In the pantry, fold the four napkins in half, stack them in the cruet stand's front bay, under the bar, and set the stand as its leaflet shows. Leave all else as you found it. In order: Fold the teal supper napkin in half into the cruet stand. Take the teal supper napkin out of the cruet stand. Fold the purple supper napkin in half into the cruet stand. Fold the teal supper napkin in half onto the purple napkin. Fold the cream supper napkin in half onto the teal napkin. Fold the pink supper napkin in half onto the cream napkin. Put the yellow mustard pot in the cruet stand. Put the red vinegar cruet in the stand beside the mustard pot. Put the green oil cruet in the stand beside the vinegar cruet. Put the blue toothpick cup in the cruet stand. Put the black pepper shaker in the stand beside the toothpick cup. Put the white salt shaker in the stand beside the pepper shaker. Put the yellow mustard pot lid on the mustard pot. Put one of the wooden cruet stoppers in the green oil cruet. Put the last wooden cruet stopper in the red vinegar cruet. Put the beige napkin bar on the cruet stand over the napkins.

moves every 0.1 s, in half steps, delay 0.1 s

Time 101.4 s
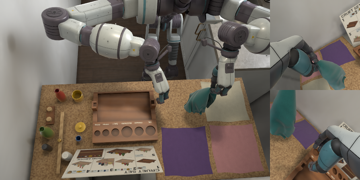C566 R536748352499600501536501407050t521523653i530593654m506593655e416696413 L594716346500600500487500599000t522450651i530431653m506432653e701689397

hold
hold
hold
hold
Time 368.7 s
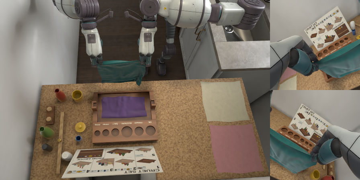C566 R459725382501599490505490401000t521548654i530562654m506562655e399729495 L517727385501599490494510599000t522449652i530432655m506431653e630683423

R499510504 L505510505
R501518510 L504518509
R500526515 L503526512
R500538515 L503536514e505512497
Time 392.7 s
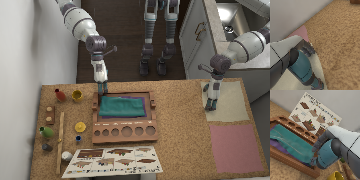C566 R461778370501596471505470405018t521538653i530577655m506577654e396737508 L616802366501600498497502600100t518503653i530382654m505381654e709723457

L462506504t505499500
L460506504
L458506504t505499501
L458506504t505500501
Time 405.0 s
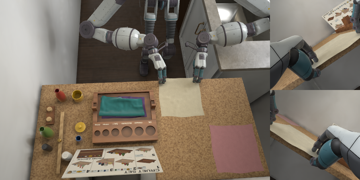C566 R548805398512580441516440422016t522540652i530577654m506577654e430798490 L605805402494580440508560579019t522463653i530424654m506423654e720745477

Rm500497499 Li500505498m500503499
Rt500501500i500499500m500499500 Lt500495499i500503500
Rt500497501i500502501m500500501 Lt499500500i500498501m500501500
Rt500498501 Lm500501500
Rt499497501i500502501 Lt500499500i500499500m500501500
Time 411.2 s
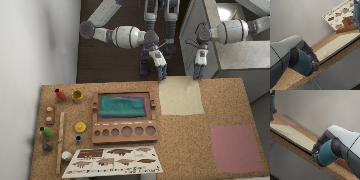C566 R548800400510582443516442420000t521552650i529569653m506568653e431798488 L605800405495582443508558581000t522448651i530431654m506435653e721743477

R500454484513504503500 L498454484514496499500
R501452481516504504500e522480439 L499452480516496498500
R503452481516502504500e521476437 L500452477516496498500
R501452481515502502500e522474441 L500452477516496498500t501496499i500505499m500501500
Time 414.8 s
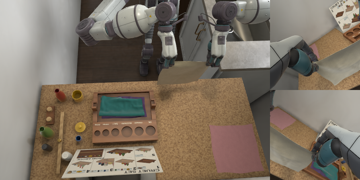C566 R545734387500599490506490401000t521551650i529569653m506568652e444738436 L601734390501599490495510599000t521450652i529433654m506435653e708696460

hold
hold
hold
hold
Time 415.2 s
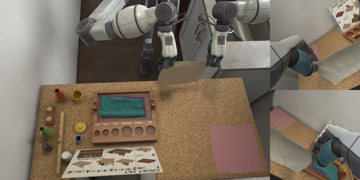C566 R545734387500599490506490401000t521551650i529569653m506568652e444738436 L601734390501599490495510599000t521450652i529433654m506435653e708696460

hold
hold
hold
hold
hold
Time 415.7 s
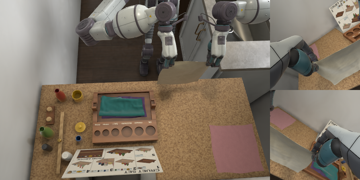C566 R545734386500599490506490401000t521551650i529569653m506568652e444738436 L601734390501599490495510599000t521450652i529433654m506435653e708696460

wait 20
R496498499e493490504 L496498499
R489496499e485482508 L490494501
R482494501e475474515 L482490501500498500500
R473492501e472476519 L473488501
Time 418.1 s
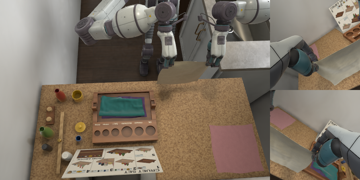C566 R543734386500599490506490401000t521551650i529569653m506568652e441734437 L600734390501600490495510599000t521450652i529433654m506435653e707696459

R463486499501502498500e465482525 L465484499
R456488499e462488530 L456484499
R452488498e461494533 L452486498
R452490498e465500532 L452488498
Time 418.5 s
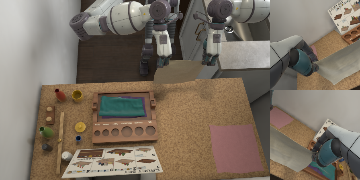C566 R536731386501600491505490401000t521551650i529569653m506568652e433731443 L592730390501599490494510599000t521450652i529433654m506435653e700692453

R450494498 L452492500
R450494498 L452494500
R452496498 L451496500
R452496498 L450496498
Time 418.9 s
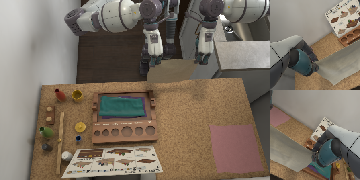C566 R525730386501600491505490401000t521551650i529569653m506568652e426732450 L582729389501600490494510599000t521450652i529433654m506435653e692689446

R450496498 L452496498
R450494498 L452496500e459484475
R452496498 L451496500e459482477
R452498498e469494539 L451496500e457486476
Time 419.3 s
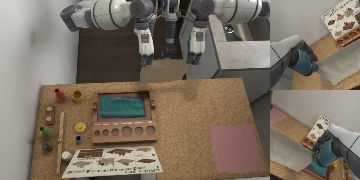C566 R515729386501600491505491401000t521551650i529569653m506568652e419732458 L572728389501600490494510599000t521450652i529433654m506435653e683686441

R452498498 L450498498e459492475
R450496498 L450496498e455490476
R450498498 L451498500e455488478
R450498498 L450498498
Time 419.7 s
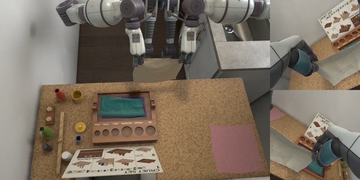C566 R505728386501600491505491401000t521551650i529569653m506568652e413731466 L562727389501600490494510599000t521450652i529433654m506435653e673684436

R452498498 L452498498
R452500498 L452500500
R452498498 L450498498
R450500498e480504536 L450500498e457490484
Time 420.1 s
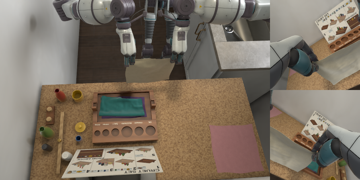C566 R494728385501600491505491401000t521551650i529569653m506568652e408731474 L551727388501600490494510599000t521450652i529433654m506435653e663683431

R450500498 L451500500
R450500498 L451500500
R452500500 L451500500
R452502500 L452502500
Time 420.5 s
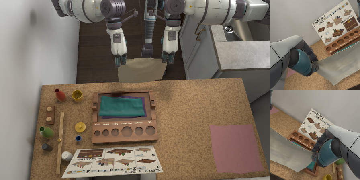C566 R484728385501600491505491401000t521551650i529569653m506568652e404731482 L541727388501600490494510599000t521450652i529433654m506435653e653681428

R452502498 L452502500e454494489
R450502498 L451502500e454492491
R451504500 L451502500e454494491
R451504500 L451504500e450498490
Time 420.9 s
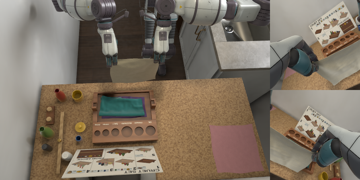C566 R474728385501600491506491401000t521551650i529569653m506568652e401729490 L531728388501600490494510599000t521450652i529433654m506435653e643680426

R452504498 L451506500e454500491
R454510497 L452510500e452502491
R460520498 L458518498e463508491
R464530497 L464528497e467510492
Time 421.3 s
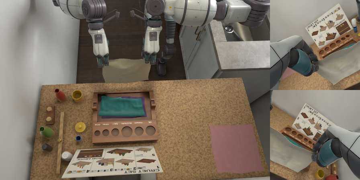C566 R464730385501600491506491401000t521551650i529569653m506568652e398728498 L520729388501600490494510599000t521450652i529433654m506435653e633681424

R481540497 L479542497500500502500
R493548498 L493548498
R501548496 L503548495
R502546491 L504546491
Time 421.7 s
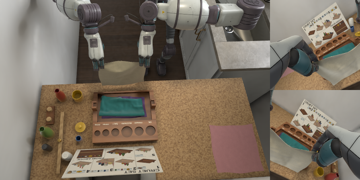C566 R460739384501600491506491401000t521551650i529569653m506568652e397728503 L517738388501600490494510599000t521450652i529433654m506435653e631686422

R503536479 L500536477
R503526462 L501526463e499512496
R503516454 L503516454
R504510451 L504510451t501496499
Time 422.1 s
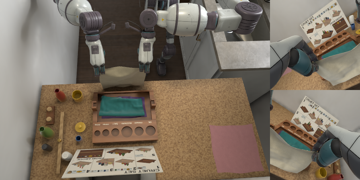C566 R460745379501600491506491401000t521551650i529569653m506568652e398731499 L517744382501600490494510599000t521450652i529433654m506435653e631689421

R504506451 L504506451t501494499i500505499
R504500451498500500500 L504500451t501497499i500503499
R504500451 L502500452e496502499
R504500451e518512456 L502502452t501496499i500504498
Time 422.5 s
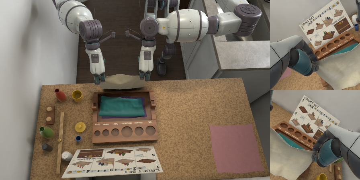C566 R461746369501600491506491401000t521551650i529569653m506568652e402735489 L518746372501600491494509599000t521450652i530433655m506435653e630691420

R504502451 L502500450t501495499m500501500
R502500450 L504500450t501496499i500504499
R504502450 L504500451
R504502451 L504504451t501495498i500505498e493506498
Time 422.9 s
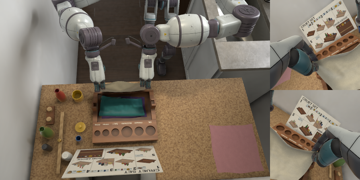C566 R461747358501600491506491401000t521551650i529569653m506568652e406738479 L518746362501600491494509599000t521449652i530433655m506435654e629693420

R505504453 L502506452t501495499e491504498
R503508454 L502508452
R503516454 L501516456t501494498i499505498
R503522456 L503522456t501496499i499505499
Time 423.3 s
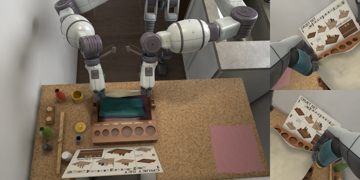C566 R462748348501600491506491401000t521551650i529569653m506568652e411740471 L519747351501600491494509599000t521449652i530432654m506435654e627695419

R504526458 L504524458i500504499
R502526458 L504526458
R504526460 L502526460t501495498i500505498e489512497
R502526460 L502526460t501496499i499504499
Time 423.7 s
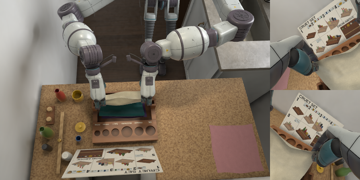C566 R463753339501600491506491401000t521551650i529569653m506568652e415743465 L519753343501600491494509599000t521450653i530433655m506435654e625699418

R502524467 L500522467t501494498i499505498
R502520475 L501520473t501493498i500506498m500502499
R502514483 L502514483t501495499i500504499m500501500
R501508489 L501508489
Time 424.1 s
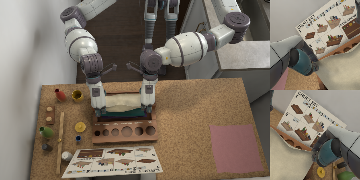C566 R463758333501600491506491401000t521551650i529569653m506568652e418745462 L520757336501600491494509599000t521450653i530433655m506435654e623702417

L501502496498500500500
R500500498 Li500505498m500502499
R500500500 L500500500
hold
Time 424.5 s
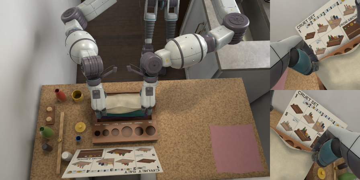C566 R463759332500600491506490401000t521551650i529569653m506568652e419745461 L520758335500600490494510599000t521450653i530433655m506436654e623703417

hold
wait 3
R499502496 L501500498
R500502492e501494498 L500502492
R502506485 L500506484
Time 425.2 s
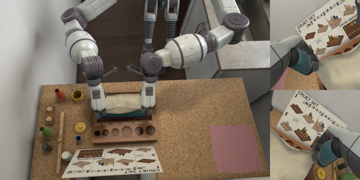C566 R463759331500600490506490401000t521551650i529568653m506568652e419745461 L520758334500599490494510599000t521450653i530433655m506436654e623703417

R501506481 L501508479
R503510479 L502510477
R502508477498500499500 L500508475
R502506483 L501506481
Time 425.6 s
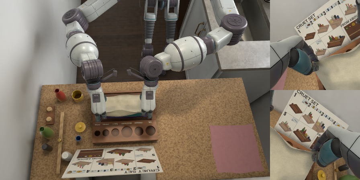C566 R464761327501600490506490401000t521551650i529568653m506568652e421745458 L520760329500600490494510599000t521450653i530433655m506436654e620705417

R499504490 L501504489
L501500496
hold
hold
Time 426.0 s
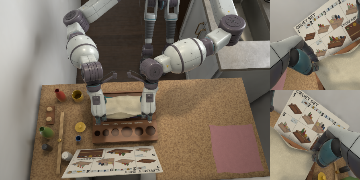C566 R463761325501599490506490401000t521551650i529568653m506568652e422745458 L520760328500600490494510599000t521450653i530433655m506436654e620705417

hold
hold
R500504498 L499500496
R499506496500500502500 L500502494
R501512496 L500506492
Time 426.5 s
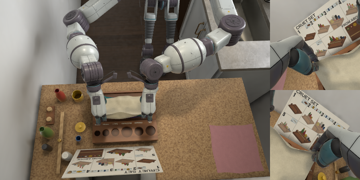C566 R463762325501599490506490401000t521551650i529568653m506568652e422746457 L520760327500600490494510599000t521450653i530433655m506436654e620706417

R501516496 L500512492
R501524498 L501520496e500504500
R500528498 L500528500
R500530500 L500532502
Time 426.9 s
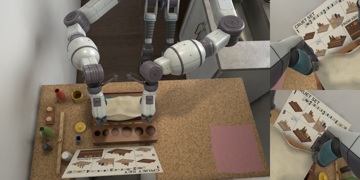C566 R464766324500599490506490401000t521551650i529568653m506568652e423747458 L520764326501600490494510599000t521450653i530433655m506436654e619707417

R500530500 L500532502
R500530500 L501532504
R500530502 L500532506
R500528508 L499530511
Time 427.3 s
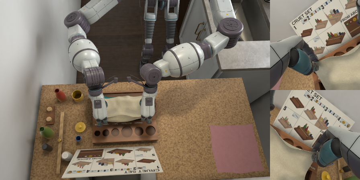C566 R464773324500599490506490401000t521551650i529568653m506568652e422750459 L520771327500599490494510599000t521450653i530433655m506436654e620711416

R498522517 L498526517e504504499
R498512523 L498518525
R497508530498500499500 L499508529498500499500
R498506532 L498506533
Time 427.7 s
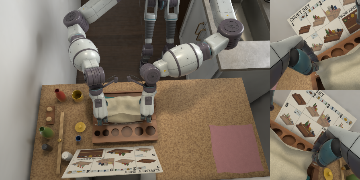C566 R463776329500599489506489401000t521551650i529568653m506568652e419751463 L520775332501599489494511599000t521450653i530433655m506436654e622711416

R498506532496500499500e473492534 L498506533496500499500
R498506532494500500500e474494535 L498508532494500500500
R498508532492500500500 L498508532492500500500
R497508530491500498500 L498508532492500500500
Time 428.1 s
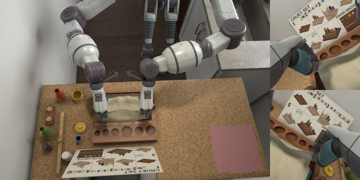C566 R463777335500599484506484401000t521551650i529568653m506568652e414751471 L520776338501599484494516599000t521450653i530433655m506436654e625711416

R497510530489500499500 L500508531489500499500
R497508528489500499500 L499508529489500499500e506494500
R497510528489500499500 L497510528489500499500e504494501
R497510528489500499500 L499510527489500499500e504496501
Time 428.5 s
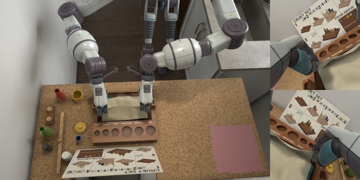C566 R462779341501597477506477403000t521551650i529568653m506568652e409751479 L519778344501597476494524597000t521450653i530433655m506436654e627711416

R499510527487500499500 L499512529487500499500
R499512527487500499500 L499512529487500499500
R499514529489500497500 L499516527489500499500t501494498i499505498
R497514528489500497500 L498514525489500499500
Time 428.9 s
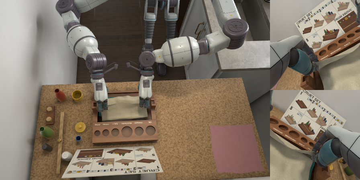C566 R462781346501595468505468405000t521551650i529568653m506568652e405750488 L519780350501595468495532594000t521450653i530433655m506436654e628712416

R498516525489500499500 L499516527487500499500t501495498
R498516525489500499500 L499518527487500499500e496506499
R498518523489502499500 L498520525489500499500t501494498e489504499
R497520521487502499500 L498522525489500499500t501494499e489508499
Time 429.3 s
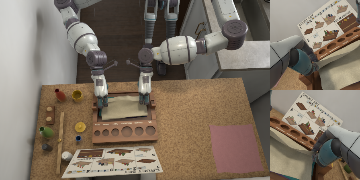C566 R462784351502592460505460408000t521551650i529568653m506568652e402749496 L519783355502591460495541591000t521450653i530434654m506436654e627713416

R499524521487500499500 L498524523489500499500
R498520517489500499500 L499522519491498498500
R500518515494500500500 L498518515493498498500
R500514508496500499500e495492512 L499512511494500500500
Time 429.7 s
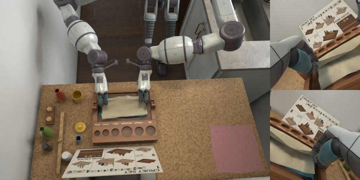C566 R462788355502589454504453412000t521551650i529568653m506568652e400749501 L518788359503588453495547588000t521449653i530433655m506436654e625716416

R499510504e496492507 L500508506
R499504502498500500500
R500502502
L500502500
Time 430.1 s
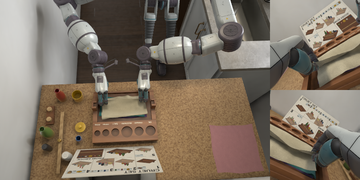C566 R462789355502588452505452412000t521551650i529568653m506568652e400748502 L518789360502588452495548588000t521449653i530433655m506436654e625717416

hold
hold
hold
L500500502
R499502502498500500500 L500502506498500499500
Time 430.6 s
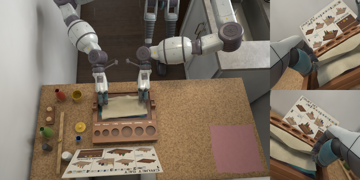C566 R462789355502588452505452412000t521551650i529568653m506568652e400748502 L518789360502588452495548588000t521449653i530433655m506436654e625717416

R498504507496500499500 L498504515496500499500
R499506511496498499500 L497506521494500500500
R499506511494498500500 L498506523494500500500e492498500
R498508509494500500500 L499506521494500500500
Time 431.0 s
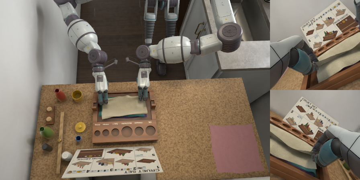C566 R461790357503586449505449414000t521551650i529568653m506568652e399747505 L518790364503586449495551586000t521449653i530433655m506436654e624718416

R498506507 L498504515496500499500
R499506504498500499500 L499506511
hold
L500500502
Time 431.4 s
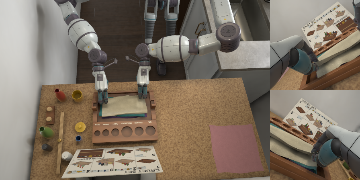C566 R461791358503585447505447415000t521551650i529568653m506568652e399747506 L518791366503585447495553585000t521449653i530433655m506436654e623718416

hold
hold
R499500502 L499502504
R497502505 L500504508
L500504508
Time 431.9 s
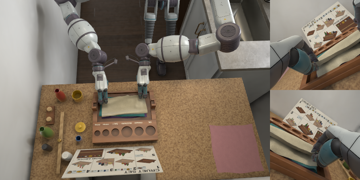C566 R461791358503585447505447415000t521551650i529568653m506568652e398747507 L518791367503585447495553585000t521449653i530433655m506436654e623718416

R499500502
R500498500499500502500
hold
hold
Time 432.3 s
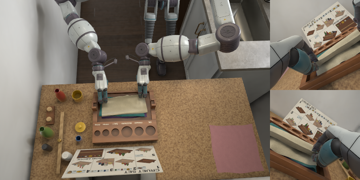C566 R461791358503585447505447416000t521551650i529568653m506568652e398747507 L518791367503585447495553585000t521449653i530433655m506436654e623718416

Rm500499500
Rt501501500i500498500m500501501 Lt501497499i500503499m500500499
Rt501495501i500503500m500505501 Lt501504500i500497500m500494501
Rt500489502i500508501m500508501 Lt501510500i500491500m500489501
Rt500488502i500509501m500508501 L500500500498500500500t501512500i500490500m500489501
Rt500492502
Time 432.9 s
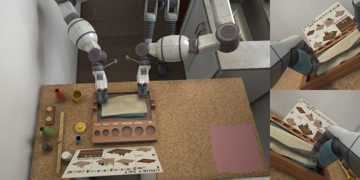C566 R461791358503585447505447416009t521544652i530573654m506574654e398747507 L518791367503585447495553585007t522455653i530428654m506428655e623718416

Lt500504500i500497500
hold
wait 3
R501500504 L499498504
R500498508501502498500 L500494508
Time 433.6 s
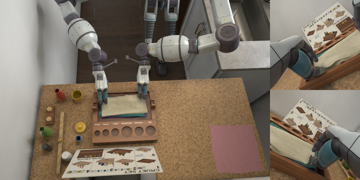C566 R461791358503585447505447416019t521539653i530578654m506577654e398747507 L518791367503584446495554584018t522461653i530423654m506423655e623719416

R500494516504502499500 L500488515502500500500
R500490523504500499500 L499484519504500499500e500486500
R499482529508500500500 L498476523508500500500e504480501
R498474533513500501500 L499468527513500501500e511478501
